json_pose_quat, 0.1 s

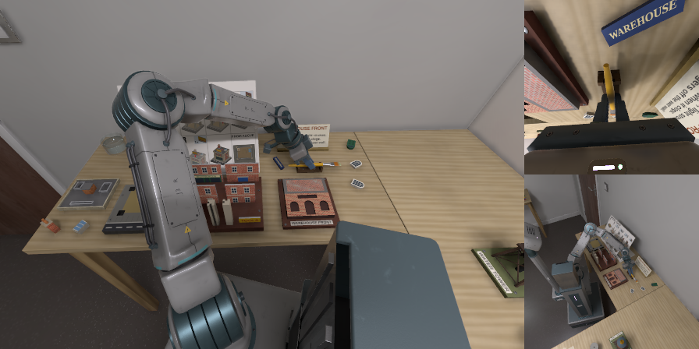R -83 -526 28, -55 -17 -82, 29 -96 0, 11. Base. Head -76 46. Camera -57 72 570, 17 -67 -72, -97 -24 0
{"arm": {"position": [-0.083, -0.526, 0.028], "rotation": [0.044, 0.943, 0.141, -0.299], "gripper": 0.011}, "base": [0.000, 0.000, 0.000], "head": [-1.327, 0.804]}

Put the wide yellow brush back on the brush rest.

{"arm": {"position": [-0.083, -0.525, 0.025], "rotation": [0.043, 0.944, 0.140, -0.296], "gripper": 0.000}}
